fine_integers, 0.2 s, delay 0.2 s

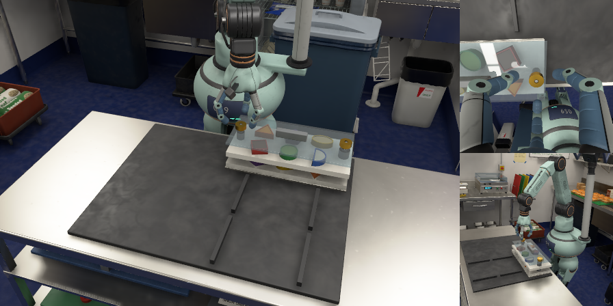R 386 130 138, 0 0 -100, -53 -85 0, 65, tips 0 -41 147, 37 17 147, -33 22 147. Base. Camera 1255 361 711, -76 -23 -61, -29 96 0
38605,12965,13839,30157,-8691,-9,6492,0,-4092,14708,3718,1673,14667,-3335,2152,14654,0,0,0

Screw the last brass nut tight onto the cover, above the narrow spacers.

38641,10343,21465,30142,-8734,-56,8906,0,-5234,14681,4582,2613,14665,-4544,2668,14669,0,2,0
